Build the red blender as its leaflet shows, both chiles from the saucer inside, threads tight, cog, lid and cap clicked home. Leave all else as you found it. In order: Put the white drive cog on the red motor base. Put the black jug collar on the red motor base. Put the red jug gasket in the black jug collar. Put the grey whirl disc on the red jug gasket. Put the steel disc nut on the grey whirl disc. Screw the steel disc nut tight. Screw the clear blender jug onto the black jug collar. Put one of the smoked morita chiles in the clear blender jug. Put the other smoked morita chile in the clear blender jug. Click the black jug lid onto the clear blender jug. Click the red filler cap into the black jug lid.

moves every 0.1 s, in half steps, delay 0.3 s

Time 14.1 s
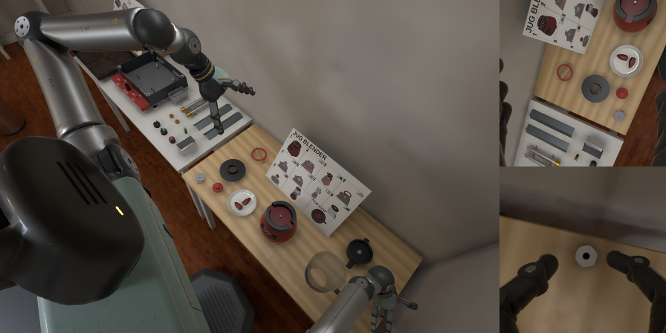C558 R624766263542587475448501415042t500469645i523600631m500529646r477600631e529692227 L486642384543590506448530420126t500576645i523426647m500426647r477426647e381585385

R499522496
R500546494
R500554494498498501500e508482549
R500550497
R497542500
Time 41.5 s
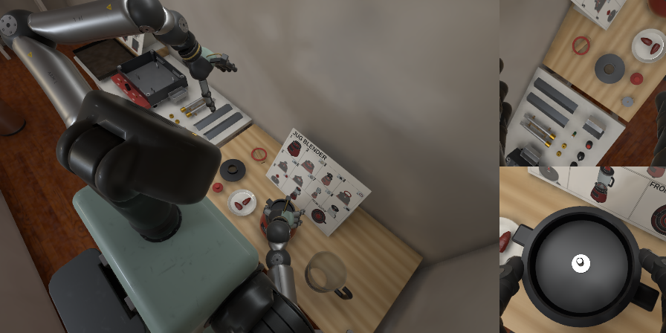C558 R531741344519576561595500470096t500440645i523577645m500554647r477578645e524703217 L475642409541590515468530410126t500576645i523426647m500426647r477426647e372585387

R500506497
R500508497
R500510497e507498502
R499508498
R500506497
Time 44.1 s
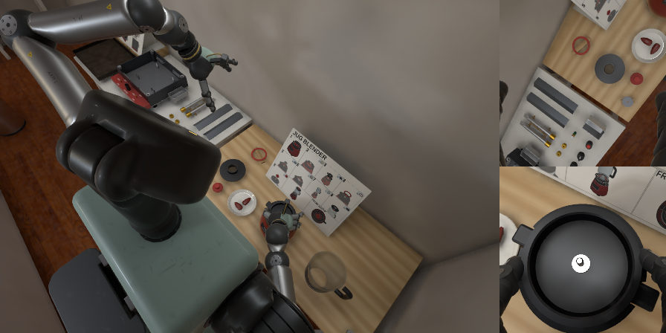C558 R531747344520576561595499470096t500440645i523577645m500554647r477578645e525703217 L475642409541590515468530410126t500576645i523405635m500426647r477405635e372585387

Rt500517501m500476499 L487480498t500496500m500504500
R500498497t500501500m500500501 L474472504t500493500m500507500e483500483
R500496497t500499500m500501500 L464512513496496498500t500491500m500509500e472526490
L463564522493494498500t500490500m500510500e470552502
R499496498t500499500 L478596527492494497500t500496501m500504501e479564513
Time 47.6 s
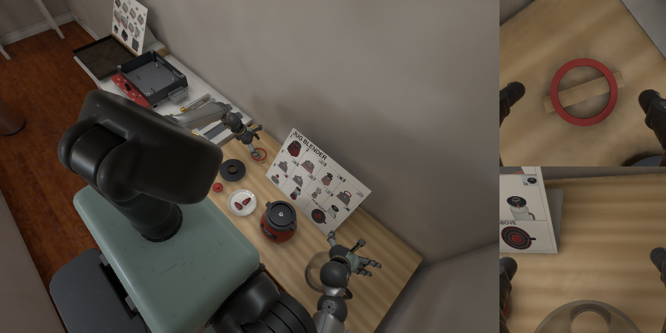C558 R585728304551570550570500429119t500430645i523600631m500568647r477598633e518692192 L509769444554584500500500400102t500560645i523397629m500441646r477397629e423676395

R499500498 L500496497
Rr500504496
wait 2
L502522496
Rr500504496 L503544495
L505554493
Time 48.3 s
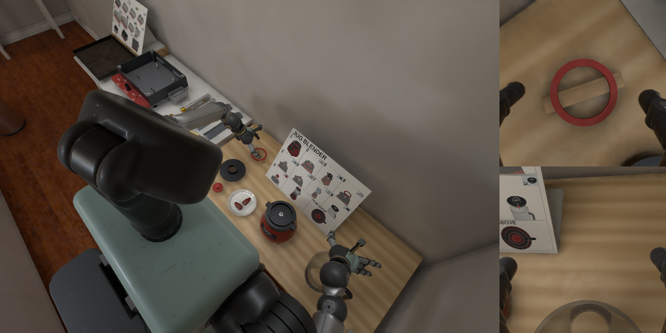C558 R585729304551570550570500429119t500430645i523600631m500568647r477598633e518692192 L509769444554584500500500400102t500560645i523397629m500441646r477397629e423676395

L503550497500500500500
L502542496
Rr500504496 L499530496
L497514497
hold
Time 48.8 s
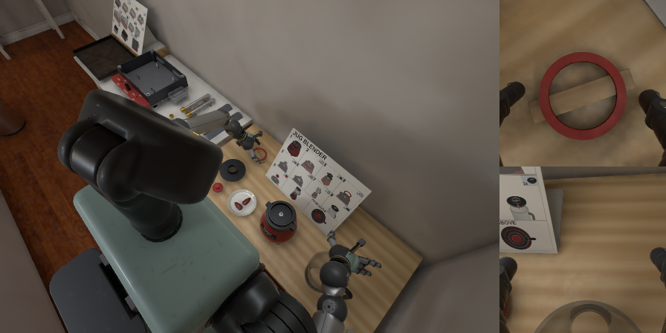C558 R585729304551570550570500429119t500430645i523600631m500568647r477598634e518693192 L510781443554584500500500400102t500560645i523397629m500441646r477397629e432678394

hold
hold
Rr500504497 Lt500498499m500502500
L499498498500500500500t500494500m500506500
hold
Rr500504496 Lm500506500
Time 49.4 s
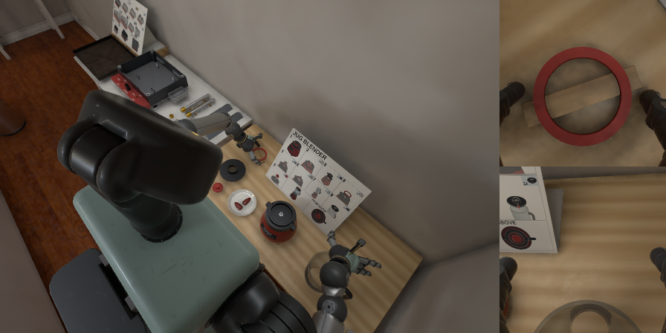C558 R585729304551570550570500429119t500430645i523600631m500568647r477597634e518692192 L510784443554584500500500400102t500561645i523397629m500441646r477397629e438678393

Lm500506500
Rr500504497 Lm500505500
Rr500503498 Lt500497500
Rr500503497 Lt500496500
Rr500501499 Lt500495500
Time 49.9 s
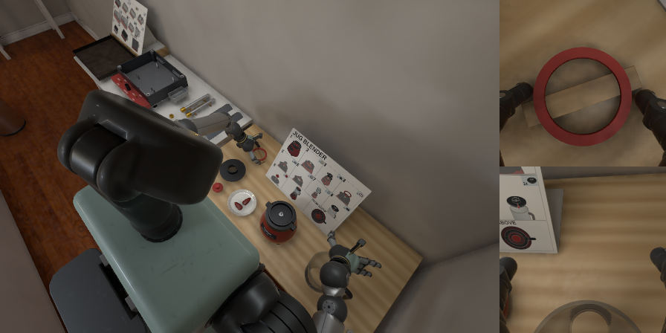C558 R585729304551570550570500429119t500430645i523600631m500568647r477599632e518692192 L510784443554584499500499400090t500556645i523397629m500449646r477397629e439678393

Rr500502498
Lt500495500i500501501m500510500r500501501
Lt500488500i500506505m500521499r500506505
L497494497t500483500m500528498
L493472495t500488500i500506505m500517499r500506505
L486442496t500489500i500506505m500510499r500506505
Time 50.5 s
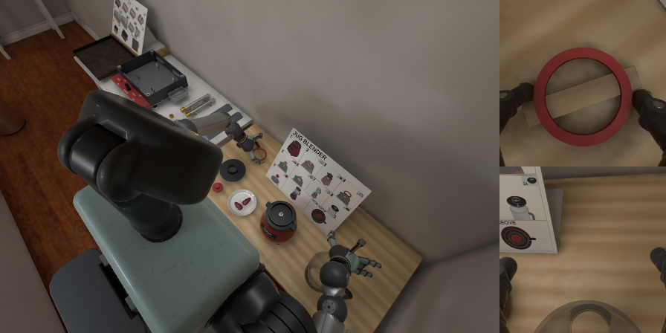C558 R585729304551570550570500429119t500430645i523600631m500568647r477601631e518692192 L510784443554584500500500400086t500553645i523397629m500450646r477397629e439678393

L464422486504504499500t500492499i500506505m500504499r500506505
L445416474506510498500t500493499i500507505m500504500r500507505e376482507
L436418460506512498500i500503502m500503500r500503502
L440422446506512500500t500497500i500499499m500502500r500499499
L451426429506514500500m500502500
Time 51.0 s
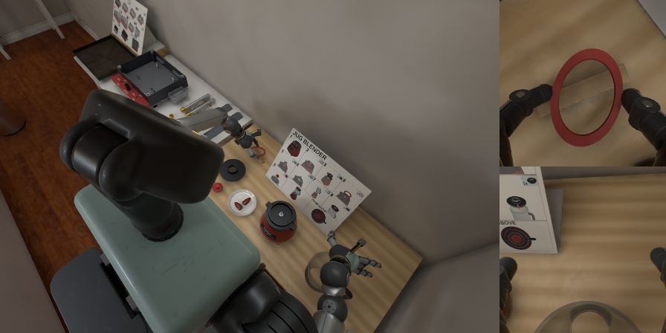C558 R585729305551570550570500429119t500430645i523600631m500568647r477601631e518692192 L507774442554584500499501400058t500543645i523406637m500466646r477406637e422679394

L466430418506514498500t500499500m500501500
L479436409504516499500i500498498r500498498
L492440403504516499500t500499500i500497497m500501500r500497497
L507444401504516499500i500496497r500496497
L517450401503516500500t500499500i500495497r500495497e487482503
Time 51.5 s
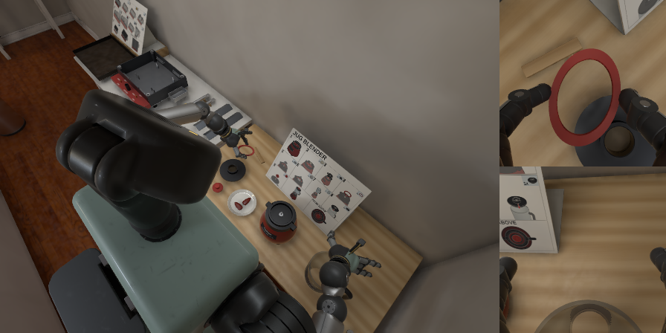C558 R585729304551570550570500429119t500430645i523600631m500568647r477601631e518692193 L492753427554584500488507401058t500541645i523408637m500465647r477408637e391669392

L528454401501516502500i500496497r500496497e505496506
L535458400498516501500i500498498r500498498e520512504
L542462402498514501500t500499500m500502500e535526504
L546468404497514503500i500498499r500498499
L553472406496516501500
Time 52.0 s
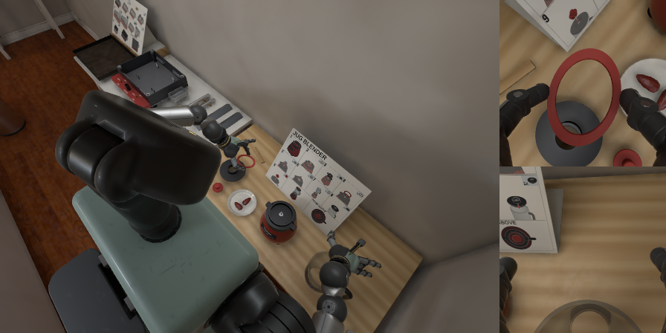C558 R585729304551570550570500429119t500430645i523600631m500568647r477601631e518693193 L495739401554584495474511404060t500542645i523402633m500463647r477402633e383663392

L557476408494516502500i500499499r500499499
L560480408494514502500
L565486407494512502500
L566496411494512502500
L567504415494512502500
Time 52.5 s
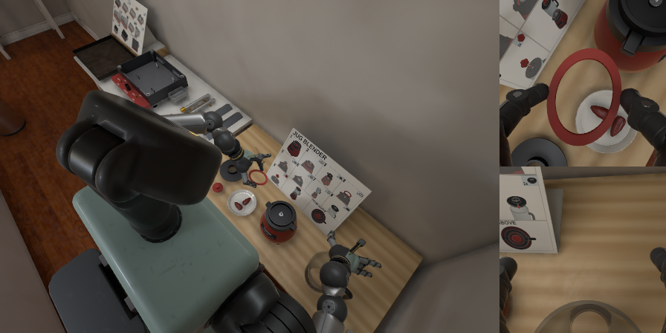C558 R585729304551570550570500429119t500430645i523600631m500568647r477601631e518693193 L508730375551585485461508408061t500542645i523400632m500463647r477400632e397673393

L560518426494510502500
L552530438496508501500
L532540461496506501500
L517540480497504500500
L503526492
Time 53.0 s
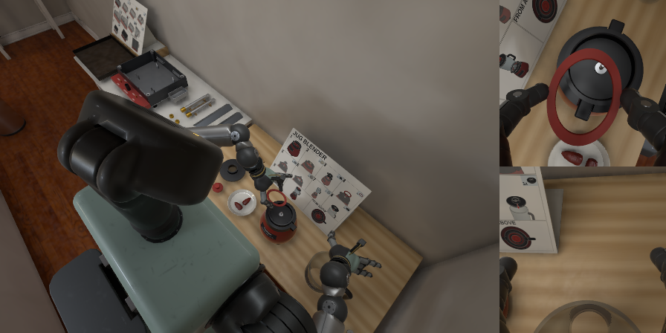C558 R585729304551570550570500429119t500430645i523600631m500568647r477601631e518693193 L526730352547585475451502413061t500542645i523400631m500463647r477400631e422684389

hold
hold
hold
hold
hold
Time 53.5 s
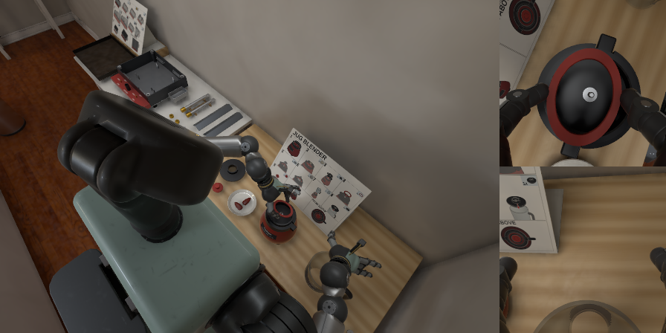C558 R585729304551570550570500429119t500430645i523600631m500568647r477601631e518692192 L531738346546584472448500415061t500542645i523400631m500463647r477400631e427688384

L498510494
L497520487
L495522488
L498518494
L499510498
L499502498
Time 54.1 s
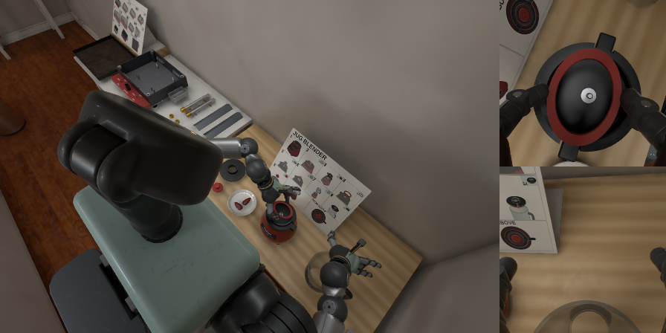C558 R585729304551570550570500429119t500430645i523600631m500568647r477601631e518693193 L531741345546584472448500415061t500542645i523400631m500463647r477400631e426689383

hold
hold
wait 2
L497498500
hold
hold
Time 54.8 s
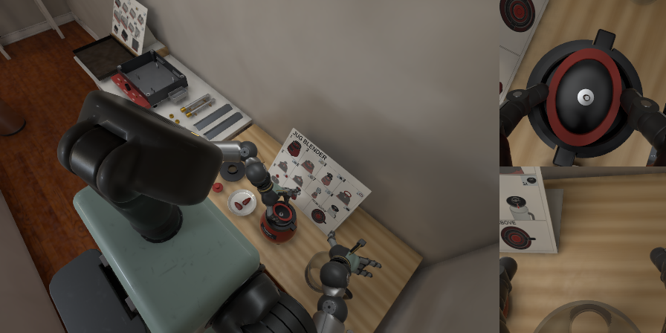C558 R585729304551570550570500429119t500430645i523600631m500568647r477601631e518693193 L530743344546584472448500414061t500542645i523400631m500463647r477400631e425690382

hold
Lt500499500m500501500
L497498500t500501500m500500501
Lm500499500
Lt500501500
Lt500501500m500499499
Lt500502500
Lt500505500m500495500
Lt500510500i500499499m500490500r500499499
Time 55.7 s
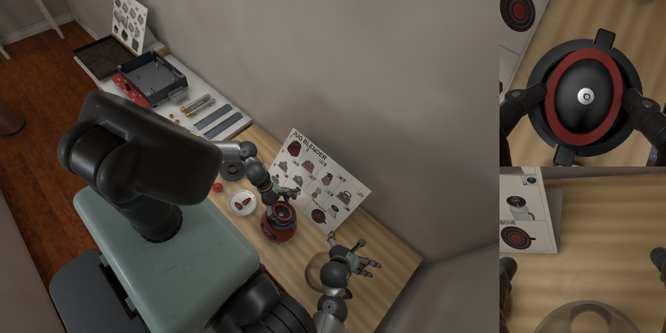C558 R585729304551570550570500429119t500430645i523600631m500568647r477601631e518693193 L530743344546584472448500414065t500543645i523400631m500461647r477400631e425690382

Lt500514499i500498499m500484499r500498499
Lt500519499m500485499
Lt500516499i500499499r500499499
Lt500505500m500497500
Lt500498500
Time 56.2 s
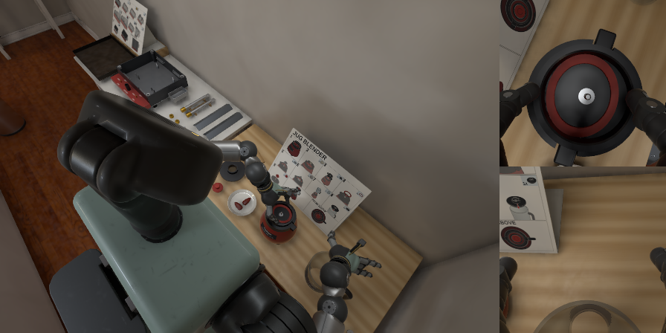C558 R585729304551570550570500429119t500430645i523600631m500568647r477601631e518693193 L530743344546584472448500414082t500551645i523399630m500451647r477399630e425690382

Lt500495500
hold
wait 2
L499496498
hold
L497496500
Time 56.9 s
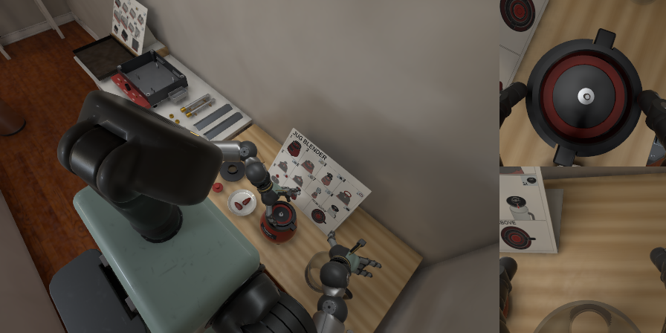C558 R585729304551570550570500429119t500430645i523600631m500568647r477601631e518693193 L530743344546584472448500414098t500559644i523398629m500443646r477398629e425690382

L497496500
hold
L499496498
hold
L497482500
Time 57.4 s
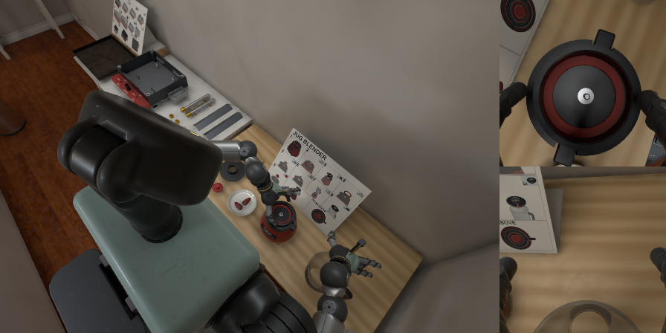C558 R585729304551570550570500429119t500430645i523600631m500568647r477601631e518693193 L530743344546584472448500414098t500559644i523398629m500443646r477398629e425690382

L496458501
L482442510501494502500
L460436524501486504500e486460544
L438450538502480506500e462446554
L421478550502476509500
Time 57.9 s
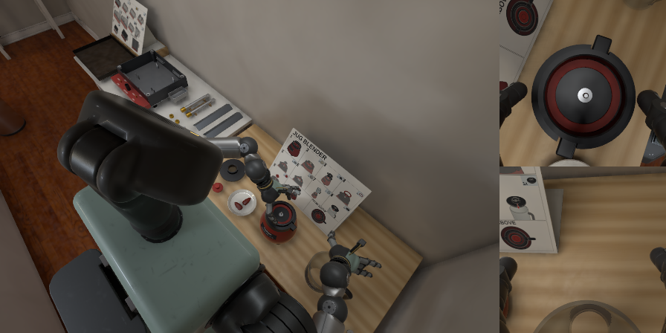C558 R585729304551570550570500429119t500430645i523600631m500568647r477601631e518693193 L530736345546584472449500414098t500559644i523398629m500443646r477398629e426688384

L413500555502472509500
L413514555504468507500
L416522552504464507500
L416526552504462507500e411472490
L416530550504460507500e411484474
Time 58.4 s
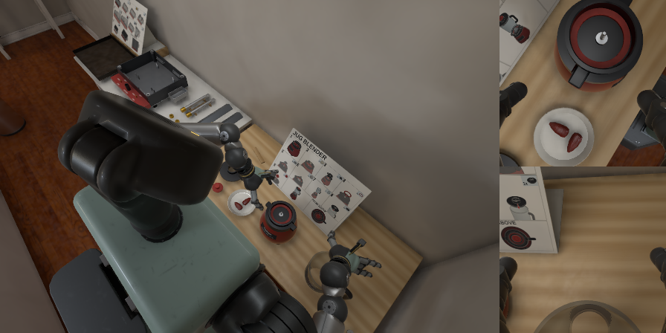C558 R585729304551570550570500429119t500430645i523600631m500568647r477601631e518693192 L511729357546588485469500405098t500559644i523398629m500443646r477398629e413678393

L416534550502456506500e411496453
L416534550502454506500e413498446
L417536548502454506500e420488451
L419538550501450504500e425476457
L420540548500448503500e430470460
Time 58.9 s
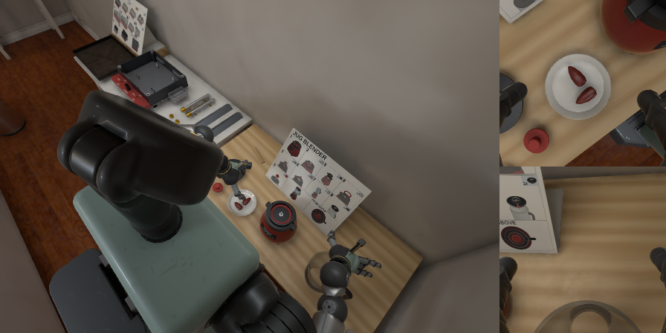C558 R585729304551570550570500429119t500430645i523600631m500568647r477601631e518693193 L491737371542591502503501400098t500559644i523398629m500443646r477398629e388672388

L420540548501448502500e439470460
L422540547500450500500e445476458
L422542547500450500500e450496440
L423540546502450499500e457520411
L420542546503450497500e464538386
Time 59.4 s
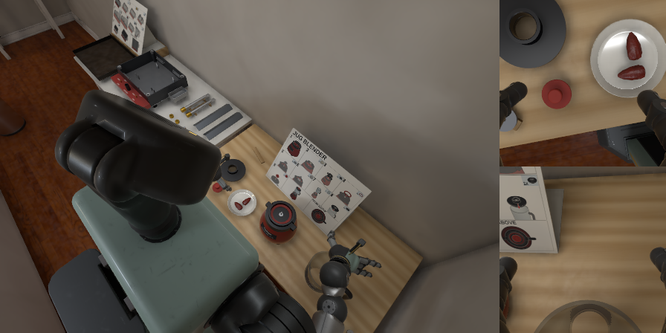C558 R585729304551570550570500429119t500430645i523600631m500568647r477601631e518692193 L466749386532592521551502414098t500559644i523398629m500443646r477398629e368666376

L420544546503452497500e477548374
L426544540503458497500e494550378
L438538535505466496500e509544394
L451534529505474496500e517540416
L462528523503480497500e520534435
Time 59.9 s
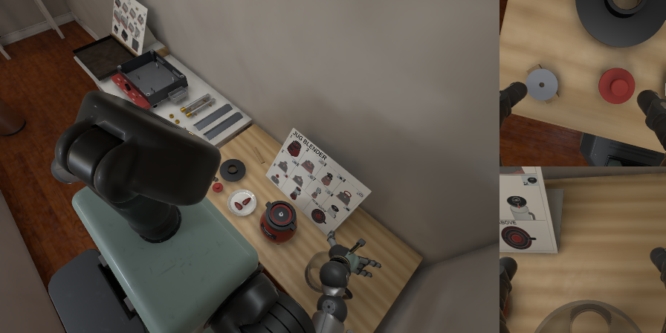C558 R585729304551570550570500429119t500430645i523600631m500568647r477601631e518693193 L445760400521592533584501446098t500559644i523398629m500443646r477398629e358671352

L475520514502486499500e517524459
Le508510482
hold
hold
hold
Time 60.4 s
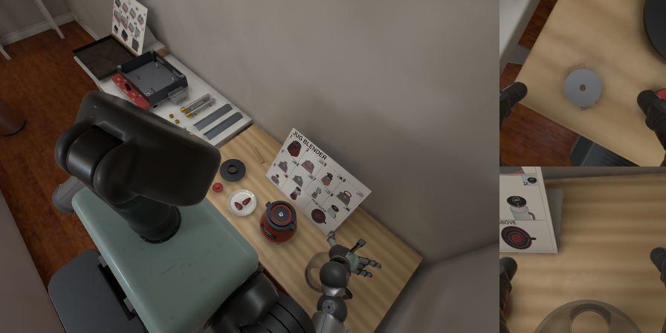C558 R585729304551570550570500429119t500430645i523600631m500568647r477601631e518693193 L433768406516591539593499463098t500559644i523398629m500443646r477398629e361681332

hold
L503500500
hold
L502498499
hold
hold
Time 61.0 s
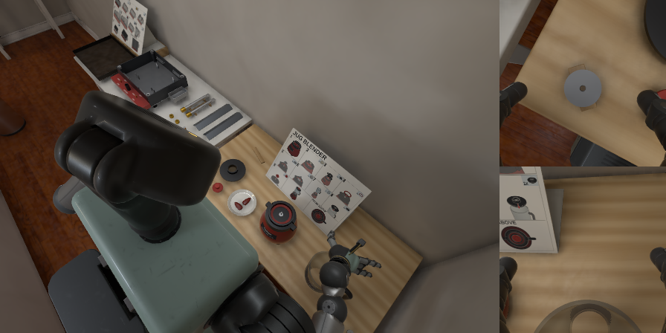C558 R585729304551570550570500429119t500430645i523600631m500568647r477601631e518693193 L434768406516591539593500463098t500559644i523398629m500443646r477398629e362681331

Lm500503500
Lt500496500m500506500
Lt500492500m500509500
Lt500489500m500510500
Lt500490500m500511500
Lt500493500m500506500
Lt500494500m500505500
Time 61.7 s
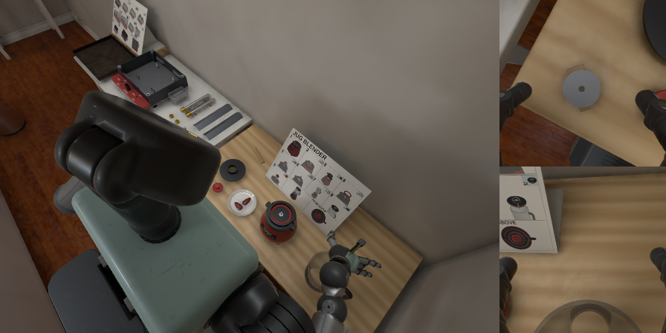C558 R585729304551570550570500429119t500430645i523600631m500568647r477601631e518693193 L434768406516591539593500463090t500556644i523398629m500448646r477398629e362681331

Lt500493500m500504500
Lt500501501m500506500
Lt500490500i500503503m500521497r500503503
Lt500498500i500499500m500500501r500499500
Lt500497500m500495501
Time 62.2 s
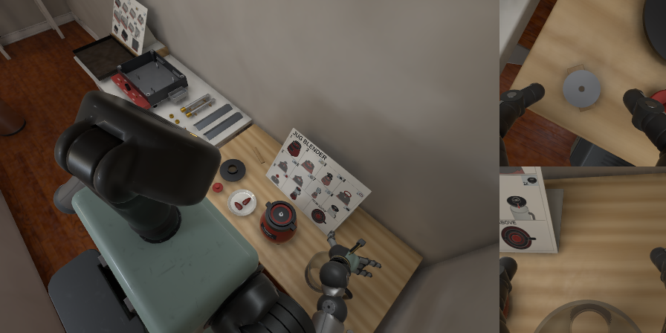C558 R585729304551570550570500429119t500430645i523600631m500568647r477601631e518693193 L434768406516591539593500463068t500545645i523398629m500459646r477398629e362681331

hold
hold
L499504498
L499522498
L500542497
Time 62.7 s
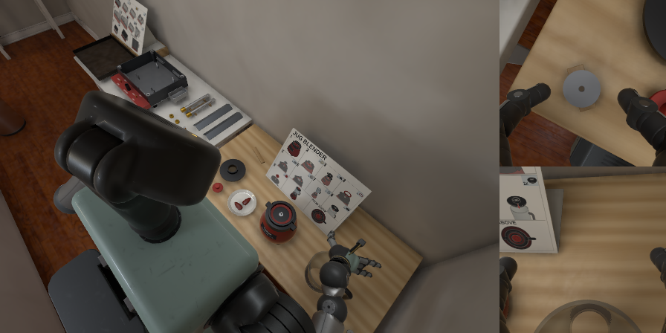C558 R585729304551570550570500429119t500430645i523600631m500568647r477601631e518693193 L434768406516591539593500463060t500541645i523398630m500463647r477398630e362681331

L500552497
L499552498e514512507
L500542500503500500500
L499528498
L499514498
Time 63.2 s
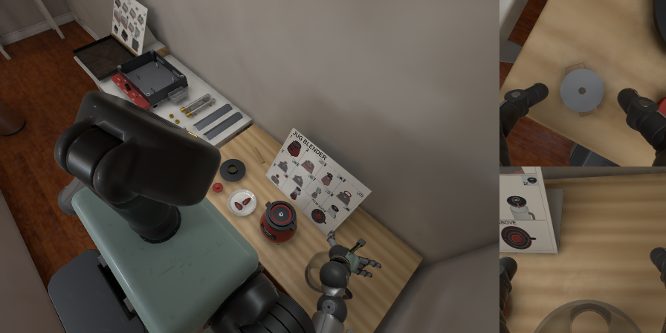C558 R585729304551570550570500429119t500430645i523600631m500568647r477601631e518693193 L434776406516591539593500463061t500541645i523399630m500462647r477399630e364684331

hold
hold
hold
Lm500499500
L499500498
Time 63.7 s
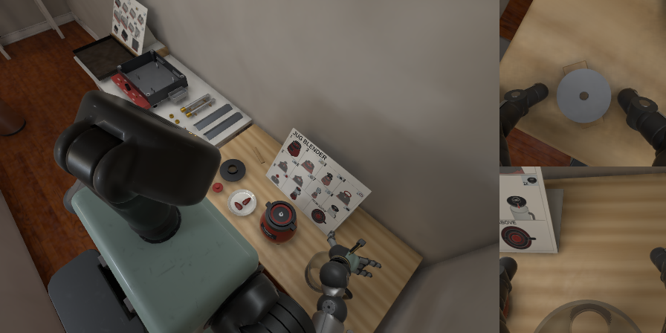C558 R585729304551570550570500429119t500430645i523600631m500568647r477601631e518692193 L434783406516590540593500463062t500541645i523399630m500461647r477399630e366686332

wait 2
Lt500497500m500503500
Lt500493500m500507500
Lt500490500m500510500
Lt500495499i500499499m500507499r500499499
Lt500484497i500501501m500523494r500501501
Lt500474492i500504504m500536486r500504504
Lt500472491i500507506m500536485r500507506
Li500507506m500533486r500507506
L502486496t500477493i500506505m500531488r500506505
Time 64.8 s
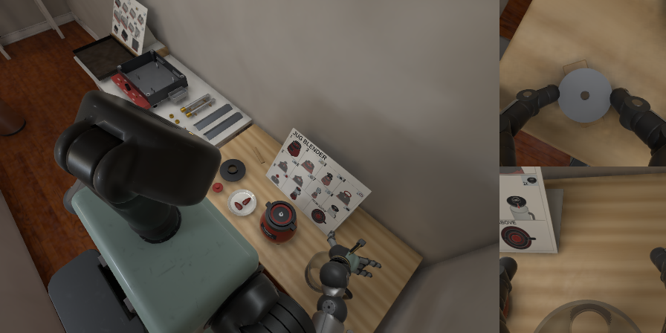C558 R585729304551570550570500429119t500430645i523600631m500568647r477601631e518692193 L434783406516590540593500463041t500533644i523400631m500473646r477400631e366686332

L508460491t500479494i500505504m500528490r500505504
L523438477498504501500t500481495m500526491e483486493
L543430458498510504500t500482496i500503502m500525492r500503502e486488496
L562434446500512506500t500483496m500524492e495496497
L572440440501514507500t500484496m500523493e503504503
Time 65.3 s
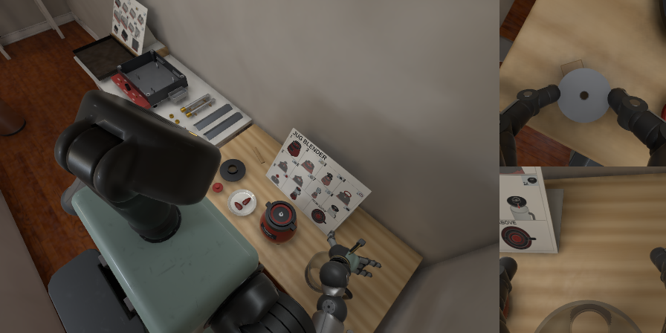C558 R585729304551570550570500429119t500430645i523600631m500568647r477601631e518692193 L435779405516590540593500463040t500531644i523408638m500473646r477408638e365685331

L576444441500516506500t500485496m500522493e509508513
L579448442500518506500t500486497m500521494
L582454442500518506500m500520494
L585456439498520504500
L586456441500520503500t500487497
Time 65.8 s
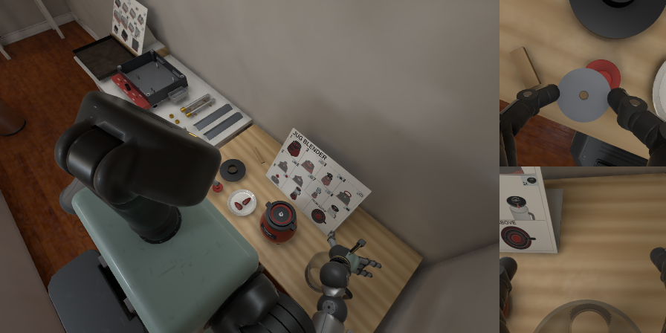C558 R585729304551570550570500429119t500430645i523600631m500568647r477601631e518693193 L453761390516591537587504451041t500531644i523413641m500473646r477413641e364684332

L583458443500520503500m500519494
L582462445498520501500
L589462441497522500500e570544519
L589464441496522498500e574548497
L589466441497520497500e579546490
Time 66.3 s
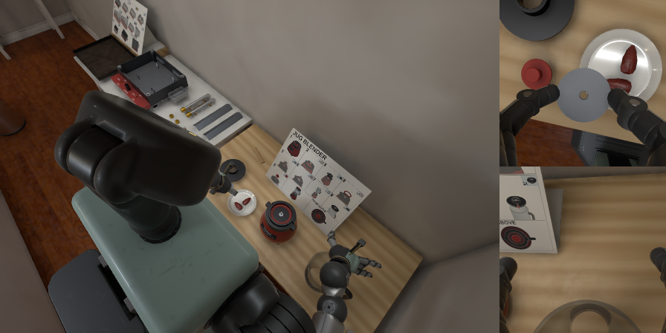C558 R585729304551570550570500429119t500430645i523600631m500568647r477601631e518693193 L476749374519592533576507436041t500531645i523413641m500472646r477413641e373687351

L589468441496518495500e583542491
L590470445498518494500e586538489
L592474444498518494500
L592478447498516494500
L586484449498514494500
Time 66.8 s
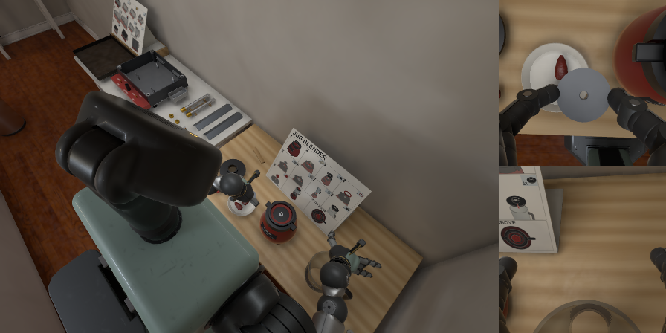C558 R585729304551570550570500429119t500430645i523600631m500568647r477601631e518693193 L501740359527592527563504423041t500531645i523413641m500472646r477413641e394698355

L578492453499512493500
L563504463499510496500
L543518476499508496500
L524520485
L507510496
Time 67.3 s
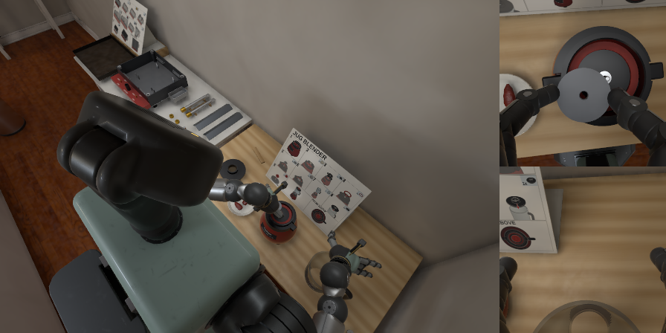C558 R585729304551570550570500429119t500430645i523600631m500568647r477601631e518693193 L524736345535591522553501415041t500531645i523413641m500472646r477413641e418704354

L499502498
hold
hold
hold
hold
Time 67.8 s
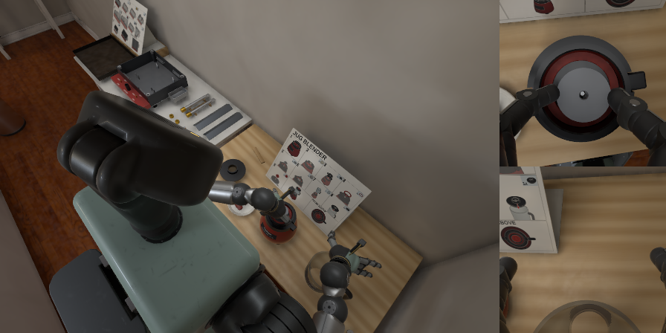C558 R585729304551570550570500429119t500430645i523600631m500568647r477601631e518693193 L529739343536591521550500414041t500531645i523413641m500472646r477413641e423704354

L496498501
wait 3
L497500500
L497504500502500499500
L496508498
L497508500503500497500
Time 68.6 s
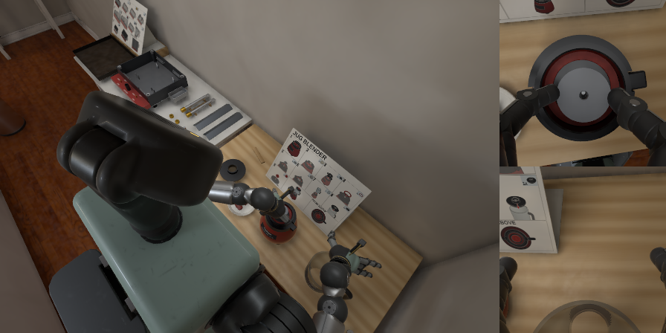C558 R585729304551570550570500429119t500430645i523600631m500568647r477601631e518693193 L529739343537591521550500414041t500531645i523413641m500472646r477413641e423705354

L497506500
L497506500502500499500
L497508497502500499500
L497508500
L497510500
